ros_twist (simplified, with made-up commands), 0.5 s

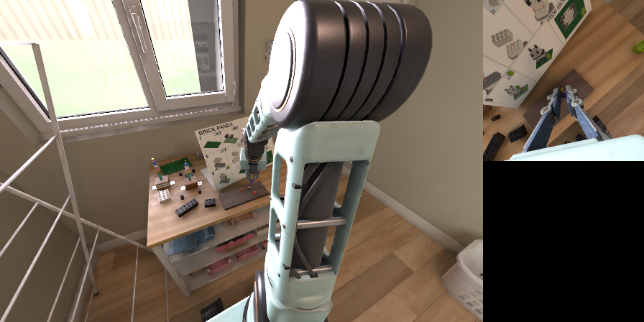R 467 -167 98, 32 -17 -93, -48 -88 0, 14. Base. Camera -1 99 596, 73 -33 -60, -42 -91 0

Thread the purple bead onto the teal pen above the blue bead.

twist: {linear: {x: 0.109, y: 0.176, z: 0.097}, angular: {x: 0.00, y: 0.00, z: 0.29}}
gripper: {position: 0.009}
cmd_vel: {linear: {x: 0.000, y: 0.000}, angular: {z: 0.000}}
